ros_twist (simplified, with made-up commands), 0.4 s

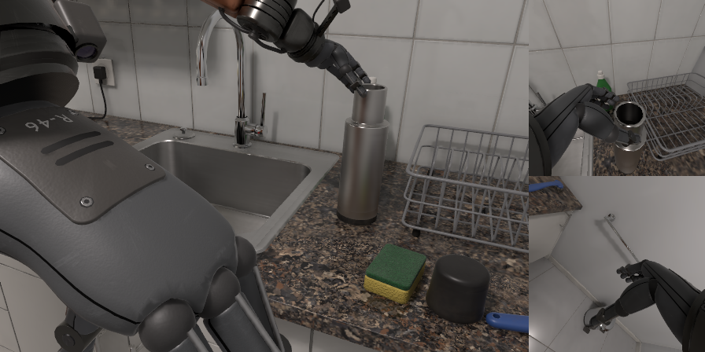R 524 80 262, 0 0 -100, 100 0 0, 81, tips 13 -10 103, 18 89 104, 3 90 105, -11 90 102. L 457 717 254, 70 13 -70, 17 -98 -1, 68, tips 13 1 105, 18 -79 105, 3 -81 105, -10 -81 102. Camera 602 -11 405, -37 83 -41, 91 41 1

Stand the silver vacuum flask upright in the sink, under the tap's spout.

right_twist: {linear: {x: 0.000, y: 0.000, z: 0.000}, angular: {x: 0.00, y: 0.00, z: 0.00}}
right_gripper: {position: 0.081}
right_thumb: {thumb_x: 0.000, thumb_y: 0.000, thumb_z: 0.000}
right_index: {index_x: 0.000, index_y: 0.000, index_z: 0.000}
right_middle: {middle_x: 0.000, middle_y: 0.000, middle_z: 0.000}
right_ring: {ring_x: 0.000, ring_y: 0.000, ring_z: 0.000}
left_twist: {linear: {x: 0.027, y: 0.005, z: -0.055}, angular: {x: 0.00, y: 0.00, z: 0.00}}
left_gripper: {position: 0.056}
left_thumb: {thumb_x: 0.000, thumb_y: -0.013, thumb_z: 0.000}
left_index: {index_x: 0.000, index_y: 0.013, index_z: 0.000}
left_middle: {middle_x: 0.000, middle_y: 0.016, middle_z: 0.000}
left_ring: {ring_x: 0.000, ring_y: 0.016, ring_z: 0.000}
